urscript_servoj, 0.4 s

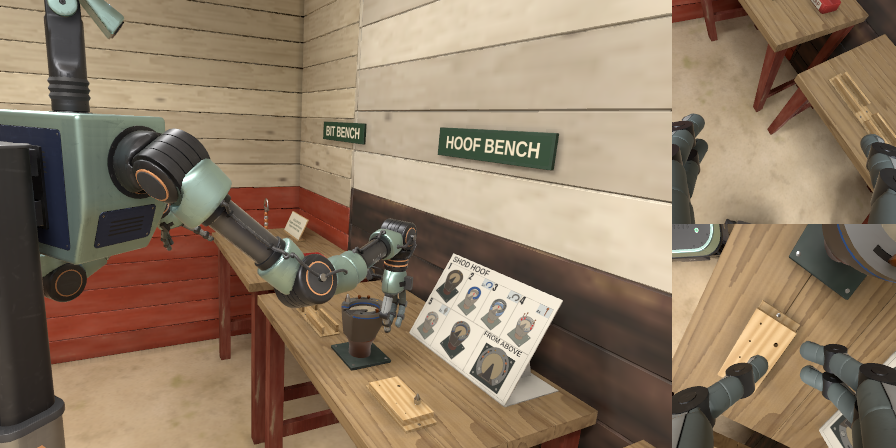R joints 32 30 69 26 -103 -10, 552 -467 179, 0 0 -100, 100 0 0, 26, tips 0 -22 146, 12 21 147, -12 21 147. L joints 5 0 126 0 -89 111, 545 235 280, 67 -1 -75, 27 -93 25, 126, tips 0 75 145, 12 -74 147, -12 -74 147. Torso joints 840. Base. Camera -456 -837 675, 86 46 -22, 48 -87 4
servoj([0.5603, 0.5182, 1.2007, 0.4469, -1.8010, -0.1823]) # right
rq_move(202) # right
set_thumb([0.000, -0.022, 0.146]) # right
set_index([0.012, 0.021, 0.147]) # right
set_middle([-0.012, 0.021, 0.147]) # right
servoj([0.0863, -0.0056, 2.1941, 0.0015, -1.5495, 1.9448]) # left
rq_move(0) # left
set_thumb([0.000, 0.075, 0.145]) # left
set_index([0.012, -0.074, 0.147]) # left
set_middle([-0.012, -0.074, 0.147]) # left
set_torso([0.840])
set_base([0.000, 0.000, 0.0000])

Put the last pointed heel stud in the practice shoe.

servoj([0.4919, 0.6021, 1.1361, 0.5279, -1.6970, -1.1090]) # right
set_thumb([0.000, 0.074, 0.146]) # left
set_index([0.012, -0.073, 0.146]) # left
set_middle([-0.012, -0.073, 0.147]) # left
set_base([0.000, 0.000, 0.0002])
